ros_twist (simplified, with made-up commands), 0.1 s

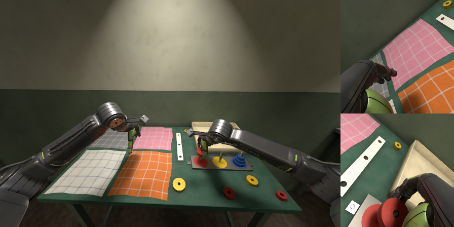R 556 -142 887, -1 1 -100, 100 0 -1, 48, tips 14 15 125, 24 77 125, 7 78 125, -10 43 56, -22 42 51. L 535 190 952, 0 0 -100, -100 0 0, 96, tips 15 12 123, 21 -106 124, 4 -106 125, -13 -107 122, -28 -104 102. Base. Camera 115 4 1310, 90 4 -44, 4 -100 0

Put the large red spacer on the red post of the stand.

right_twist: {linear: {x: 0.000, y: 0.000, z: -0.021}, angular: {x: 0.00, y: 0.00, z: 0.00}}
right_gripper: {position: 0.033}
right_thumb: {thumb_x: 0.000, thumb_y: 0.000, thumb_z: 0.000}
right_index: {index_x: 0.000, index_y: 0.000, index_z: 0.000}
right_middle: {middle_x: 0.000, middle_y: 0.000, middle_z: 0.000}
right_ring: {ring_x: 0.000, ring_y: 0.000, ring_z: 0.000}
right_little: {little_x: 0.000, little_y: 0.000, little_z: 0.000}
left_twist: {linear: {x: 0.000, y: 0.000, z: 0.000}, angular: {x: 0.00, y: 0.00, z: 0.00}}
left_gripper: {position: 0.096}
left_thumb: {thumb_x: 0.000, thumb_y: 0.000, thumb_z: 0.000}
left_index: {index_x: 0.000, index_y: 0.000, index_z: 0.000}
left_middle: {middle_x: 0.000, middle_y: 0.000, middle_z: 0.000}
left_ring: {ring_x: 0.000, ring_y: 0.000, ring_z: 0.000}
left_little: {little_x: 0.000, little_y: 0.000, little_z: 0.000}
cmd_vel: {linear: {x: 0.000, y: 0.000}, angular: {z: 0.00}}
